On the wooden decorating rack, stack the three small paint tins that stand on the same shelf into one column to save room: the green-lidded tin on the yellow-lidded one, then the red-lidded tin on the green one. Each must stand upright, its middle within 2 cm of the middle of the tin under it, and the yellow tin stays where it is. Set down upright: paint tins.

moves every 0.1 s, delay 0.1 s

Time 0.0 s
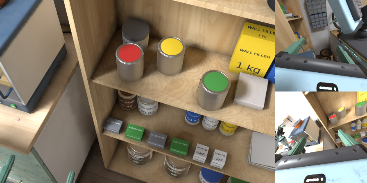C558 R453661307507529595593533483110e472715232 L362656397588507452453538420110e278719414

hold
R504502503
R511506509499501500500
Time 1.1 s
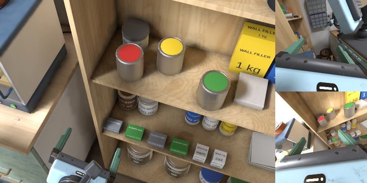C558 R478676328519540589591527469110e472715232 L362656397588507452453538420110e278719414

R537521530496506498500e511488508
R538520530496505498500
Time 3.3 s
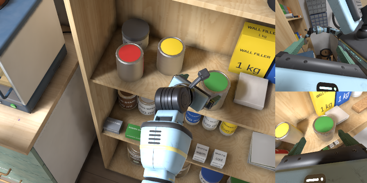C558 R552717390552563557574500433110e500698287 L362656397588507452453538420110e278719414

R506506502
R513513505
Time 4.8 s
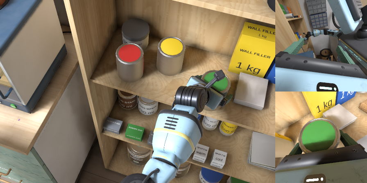C558 R567733400552563558574501433098e500700302 L362656397588507452453538420110e278719414

R500500499
R500495500
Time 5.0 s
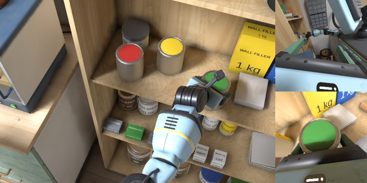C558 R567733400552563558574501433095e500700303 L362656397588507452453538420110e278719414

R500485500
R499469502501499500500
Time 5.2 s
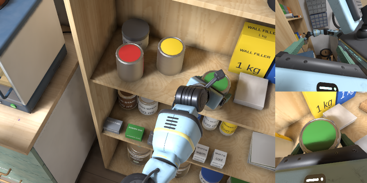C558 R567733400552564557574500433095e500700303 L362656397588507452453538420110e278719414

R496455504
R491448508501498499500
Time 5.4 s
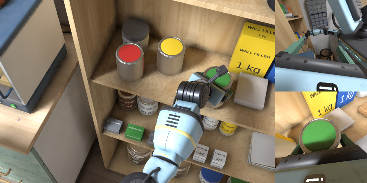C558 R567726401551564558574501433095e500699303 L363656397588507452453538420110e278719414

R486446514
R481452522500498499500e496481519
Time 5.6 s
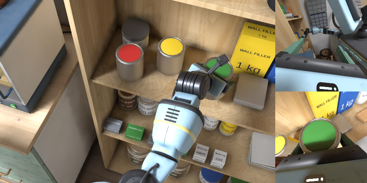C558 R565715403550563559575501434095e500696305 L362656397588507452453538420110e278719414

R475460529500497499500e495482523
R469470534501496499500e494486525
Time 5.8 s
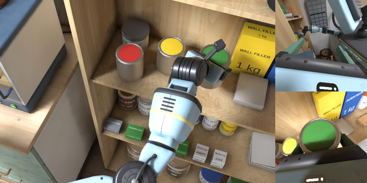C558 R561706408550563559577500436095e499692309 L363656397588507452453538420110e278719414

R466480538500496500500
R464488540500496500500
